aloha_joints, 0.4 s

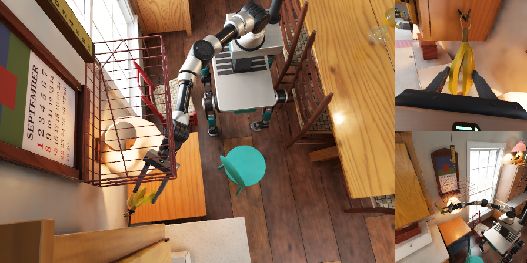R joints 57 75 78 43 67 -31 42, 779 -545 364, 76 -56 -34, -57 -82 6, 71. Torso joints 325. Camera 889 -313 1449, -30 -1 -95, 10 99 -4
[0.988, 1.312, 1.355, 0.756, 1.162, -0.543, 0.736, 0.56, 0.325]

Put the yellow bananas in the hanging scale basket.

[0.989, 1.310, 1.356, 0.758, 1.153, -0.539, 0.744, 0.50, 0.325]
